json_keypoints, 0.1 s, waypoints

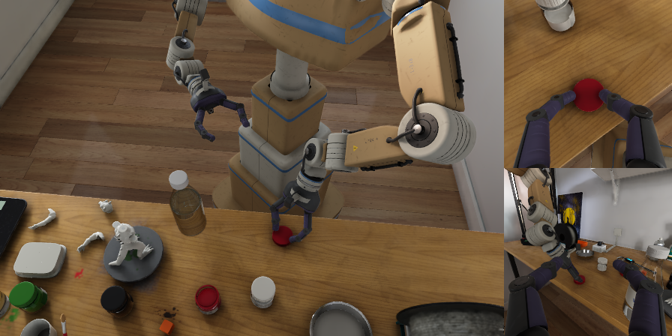R 339 107 220, 23 97 0, 97 -23 0, 75, tips 0 -46 146, 0 46 146. L 354 335 28, 53 9 -85, 17 -98 0, 35, tips 0 25 146, 0 -26 147. Camera 682 577 882, -38 -43 -82, -74 67 0
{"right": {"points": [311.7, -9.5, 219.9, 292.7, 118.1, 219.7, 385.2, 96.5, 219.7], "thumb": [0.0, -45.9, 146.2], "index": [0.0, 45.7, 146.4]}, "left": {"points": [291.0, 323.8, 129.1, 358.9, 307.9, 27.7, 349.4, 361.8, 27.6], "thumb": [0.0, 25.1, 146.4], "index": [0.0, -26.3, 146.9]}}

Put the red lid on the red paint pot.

{"right": {"points": [311.8, -8.9, 220.3, 293.1, 118.7, 220.1, 385.2, 97.1, 220.1], "thumb": [0.0, -46.8, 145.8], "index": [0.0, 45.4, 146.2]}, "left": {"points": [292.9, 323.8, 134.0, 358.4, 315.6, 31.8, 351.3, 354.7, 31.9], "thumb": [0.0, 9.2, 140.3], "index": [0.0, -2.2, 137.8]}}
